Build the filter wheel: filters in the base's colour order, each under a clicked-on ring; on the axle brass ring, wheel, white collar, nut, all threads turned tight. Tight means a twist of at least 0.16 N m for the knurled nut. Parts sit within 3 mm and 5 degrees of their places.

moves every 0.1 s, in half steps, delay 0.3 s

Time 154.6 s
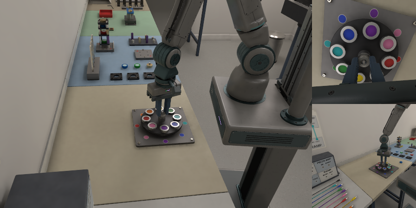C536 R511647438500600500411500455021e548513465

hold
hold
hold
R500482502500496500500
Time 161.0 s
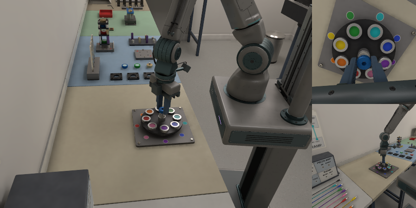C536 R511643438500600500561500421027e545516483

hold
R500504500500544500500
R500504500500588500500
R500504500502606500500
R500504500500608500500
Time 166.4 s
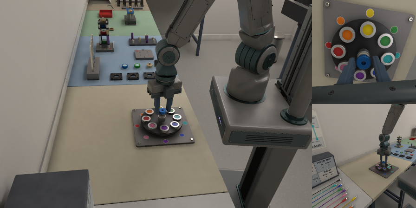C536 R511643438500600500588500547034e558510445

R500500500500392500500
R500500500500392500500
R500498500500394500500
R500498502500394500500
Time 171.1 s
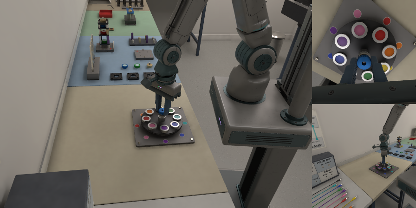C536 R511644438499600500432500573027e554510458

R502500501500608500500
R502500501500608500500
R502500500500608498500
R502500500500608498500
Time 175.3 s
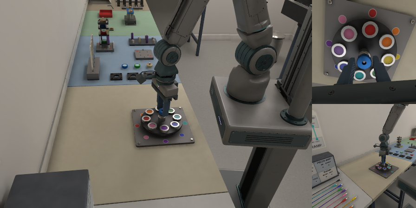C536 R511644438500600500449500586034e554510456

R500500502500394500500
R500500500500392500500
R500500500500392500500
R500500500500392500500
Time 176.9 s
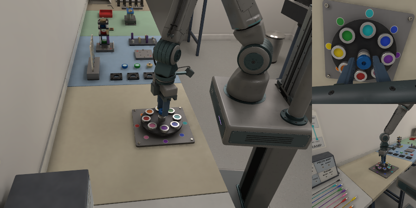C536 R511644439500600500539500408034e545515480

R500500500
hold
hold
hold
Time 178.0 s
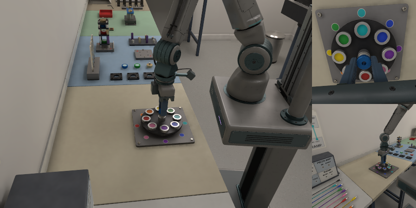C536 R511644438500600500507500400027e546514477

R500500502500608500500
R500500502500608500500
R500500502500608500500
R500500502500608500500
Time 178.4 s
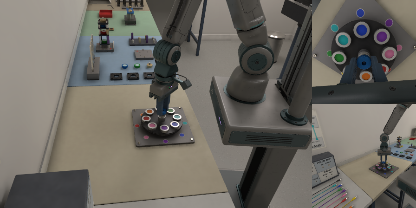C536 R511644438500600500432500427027e549512469

R500500502500608500500
R500500502500608500500
R502500501500608500500
R502500501500608500500
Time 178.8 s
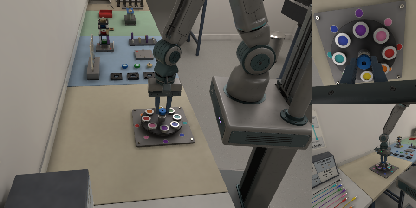C536 R511644438500600500400500500027e552511463

R502502501500608498500
R502502501500608498500
R502502501501608498500
R502502501501608498500
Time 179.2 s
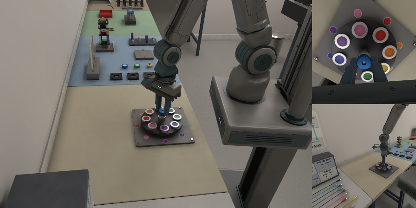C536 R511644438500600500431500573027e554510458

R502502501500606500500
R502502501500606500500
R502502500500608498500
R502502500500608498500
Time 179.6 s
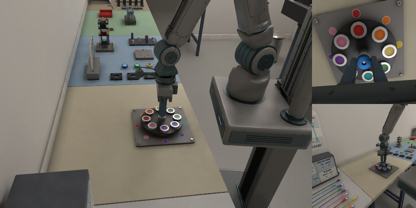C536 R511644438500600500507500600027e555510452

R502502500500608500500
R502502500500608500500
R502502500500608498500
R502502500500608498500
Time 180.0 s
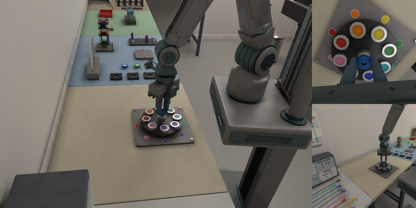C536 R511644438500600500577500564027e557511447

R502502500500608500500
R502502500500606500500
R502502500500606498500
R502502500500604498500
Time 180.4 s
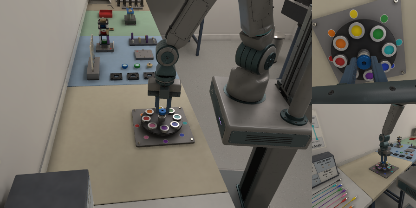C536 R511644438500600500599500487027e559511441

R502502500500582500500
R500502500500554500500
R500502500500526498500
R500502500500508498510
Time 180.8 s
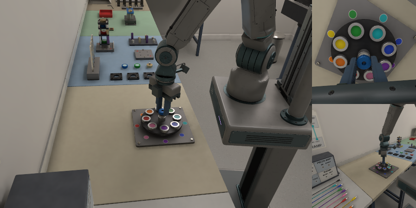C536 R511644438500600500560500420027e561513435

R500502500500500500507
hold
hold
hold
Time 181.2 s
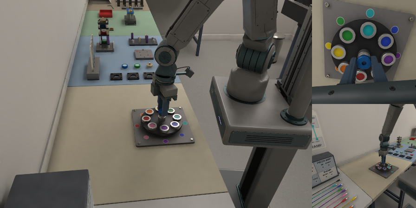C536 R511644438500600500537500407029e562513432

hold
R500500500500454500500
R500500500500410500500
R500500502500394500500
R500498500500392500500
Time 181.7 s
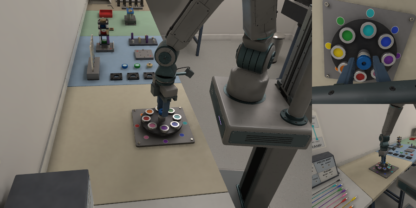C536 R511644438500600500538500407034e562514432

R500498500500392500500
R500500500500392500500
R500500500500392500500
R500500500500394500500
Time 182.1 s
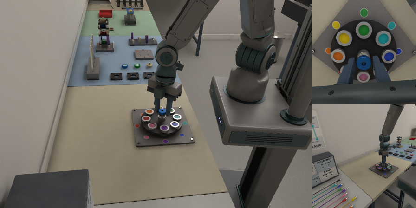C536 R511644438500600500590500457034e560512438

R500500500500394500500
R500500500500392500500
R500500500500392500500
R500500502500392500500
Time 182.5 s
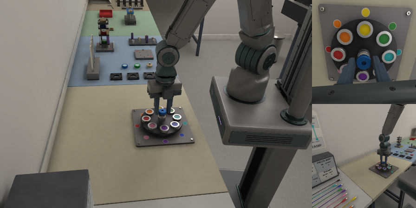C536 R511644438500600500593500536034e558511444

R500500500500394500500
R500498500500394498500
R500498500500392498500
R500500500500392500500
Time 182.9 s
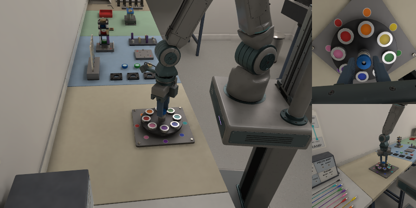C536 R511644438500600500528500596034e555510451

R500500500500392500500
R500500500500394500500
R500500502498394500500
R500500502498392500500
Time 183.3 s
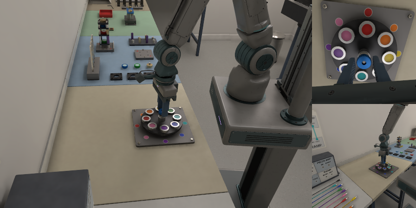C536 R511644438500600500458500591034e554510455

R500500500500392500500
R500500500500394500500
R500500500500394500500
R500500500500392500500
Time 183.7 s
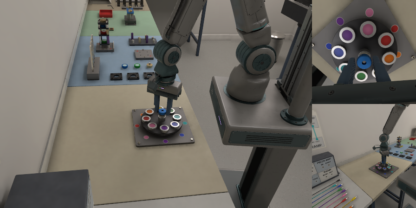C536 R511644438500600500405500532034e552511461

R500500500500392500500
R500500500500392500500
R500500500500394500500
R500500500498394500500
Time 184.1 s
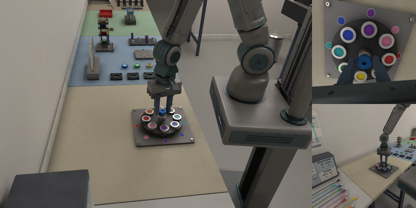C536 R511644438500600500412500453034e550512467

R500500500498392500500
R500500502500396500500e490510529
R500500500500420500500
R500500500500448500500
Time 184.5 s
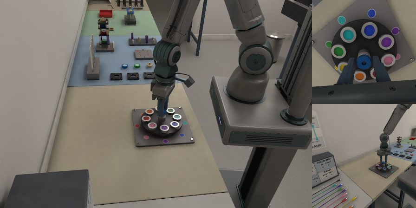C536 R511644438500600500474500404034e547514474

R500500500500474500500
hold
hold
R500500500500500500466
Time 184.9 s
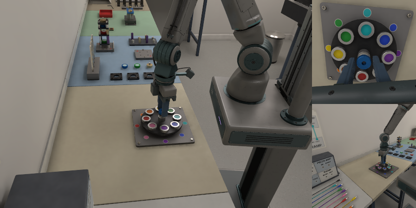C536 R511644438500600500536500407034e545516480

hold
hold
hold
hold
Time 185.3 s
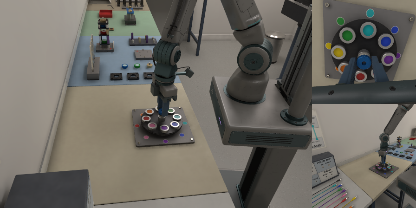C536 R511644438500600500537500407027e545516480

hold
R500500500500544500500
R500500500500590500500
R500500500500606500500
R500500500500604500500
R500500500500604500500
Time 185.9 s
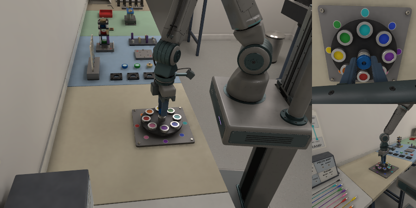C536 R511644438500600500515500401027e545515479

R500500502500606500500
R500500502500606500500
R500500502500606500500
R500500502500606500500
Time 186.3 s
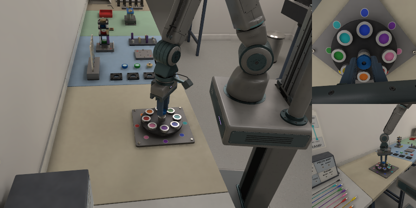C536 R511644438500600500432500426027e549512470

R500500502500606500500
R500500502500606500500
R500500502500604500500
R502500501500604500500
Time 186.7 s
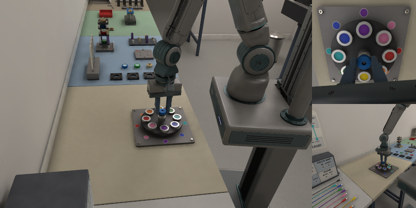C536 R511644438500600500401500488027e551511465

R502500501500606500500
R502500501500606500500
R502502501500606498500
R502502501500604498500
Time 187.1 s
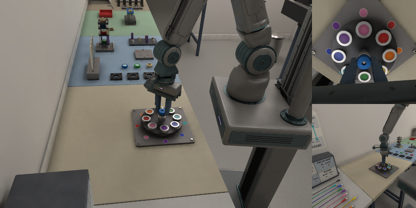C536 R511644438500600500429500570027e553511458

R502502501501604498500
R502502501500606498500
R502502500500606500500
R502502500500606500500
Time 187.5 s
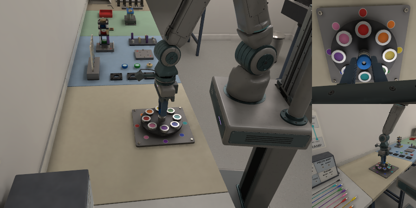C536 R511644438500600500500500600027e555511453

R502502500500604498500
R502502500500604498500
R502502500500606500500
R502502500500606500500
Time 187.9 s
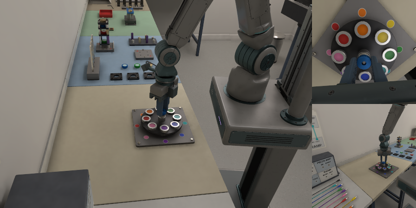C536 R511644438500600500565500576027e556511449

R502502500500604498500
R502502500500604498500
R502502500500606500500
R502502500500606500500
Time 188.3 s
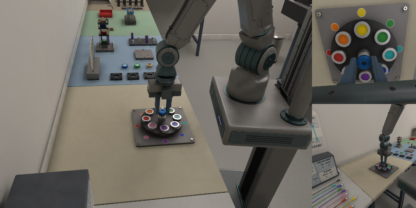C536 R511644438500600500600500507027e558511443

R502502500500600498500
R502502500500578498500
R500502500500554500500
R500502500500528500500
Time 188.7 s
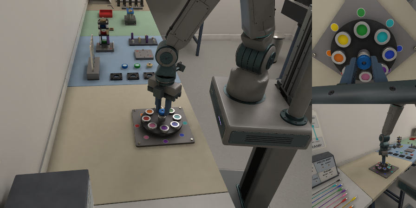C536 R511644438500600500575500434027e560512437

R500502500500512500510
R502502500500504498507
hold
hold
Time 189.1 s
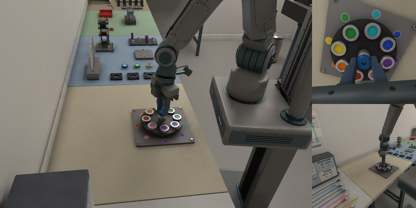C536 R511644438499600500550500414028e561513433

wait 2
R498500500500462500500
R498498500500430502500
R500498502500438502500
R502500501500462500500
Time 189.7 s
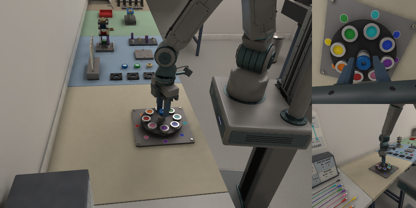C536 R511645438500600500549500413035e561514433

R500500500
R500500500500496500500
R500500500
hold
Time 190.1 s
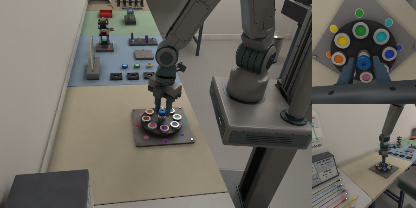C536 R511645438500600500581500441035e560513437

R500500500500500500466
hold
hold
hold
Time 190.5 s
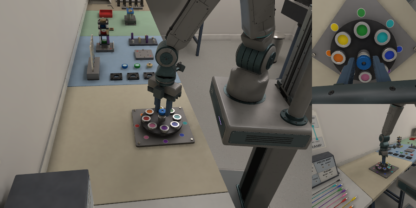C536 R511645438500600500581500442035e560513437

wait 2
R500500500500534500500
R502500500500562500500
R500500500500552500500
R500500500500524498500
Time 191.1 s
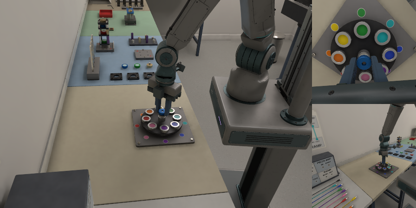C536 R511645438500600500580500440028e560513436

R500500500500510500500
hold
R500500500500502500500
hold
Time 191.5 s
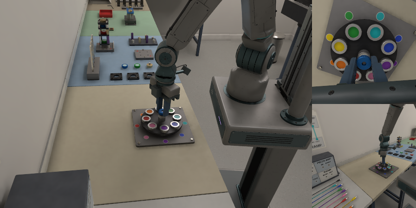C536 R511645438500600500559500419027e561513434

R500500500500502500512
hold
hold
hold
R500498500
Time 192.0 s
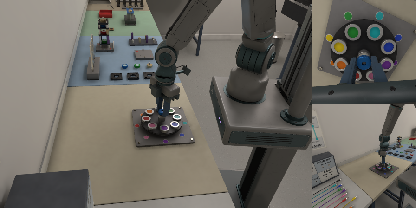C536 R511645438500600500558500419029e561513434

R500486500
R500470500
R502446501
R504426501500500500540
R509416502500500500540
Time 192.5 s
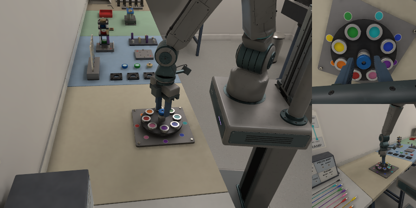C536 R511643438500600500558500418039e562513434

R513418503500500500540
R515430503500500498531
R513442501
R506460501
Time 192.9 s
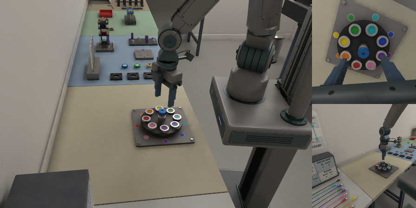C536 R512629438499600500557500418080e573507443

R504476501
hold
R500498500
hold
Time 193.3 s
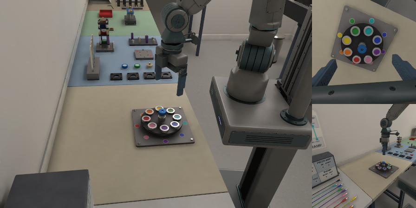C536 R515616439500600500557500418110e582503456

hold
hold
hold
hold
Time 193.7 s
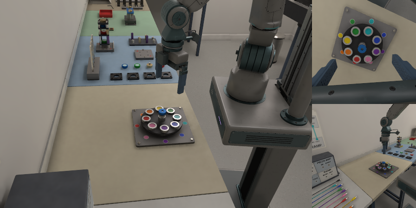C536 R515615439500600500557500418110e582502457

hold
hold
hold
hold
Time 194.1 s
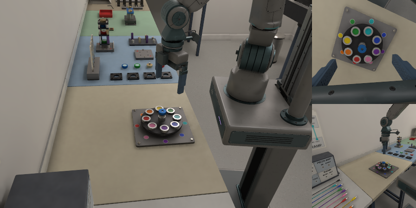C536 R515615439500600500557500418110e582502457

hold
hold
hold
hold
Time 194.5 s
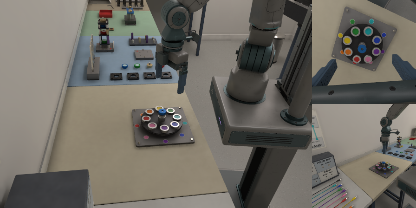C536 R515615439500600500557500418110e582502457

done
